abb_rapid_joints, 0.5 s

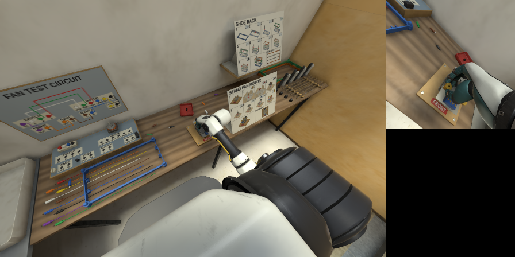R joints -4 22 110 25 -68 -4, 422 -303 894, -1 0 -100, 98 19 -1, 13, tips 13 33 123, 24 61 125, 6 61 124, -10 40 60, -21 39 54. Torso joints 459. Base. Head -29 55. Camera 53 -38 1553, 50 -28 -82, -49 -87 0
MoveAbsJ [-4.2,21.6,110.2,24.6,-68.4,-3.6], vmax, fine, tool0;
g_MoveTo 12.5;
Set_thumb [13.2,33.4,123.4];
Set_index [23.9,61.2,124.9];
Set_middle [6.1,60.5,124.3];
Set_ring [-9.8,40.0,59.7];
Set_little [-20.7,39.2,54.1];
Set_torso [458.6];
Set_base [0.0,0.0,0.0];
Set_head [-29.1,54.9];

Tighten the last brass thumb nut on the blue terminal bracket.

MoveAbsJ [-4.4,14.0,110.5,7.4,-69.6,11.2], vmax, fine, tool0;
g_MoveTo 0.0;
Set_thumb [17.5,39.5,121.8];
Set_index [22.6,56.8,124.0];
Set_middle [6.4,57.8,123.7];
Set_ring [-9.9,40.9,57.2];
Set_little [-20.9,40.2,51.8];
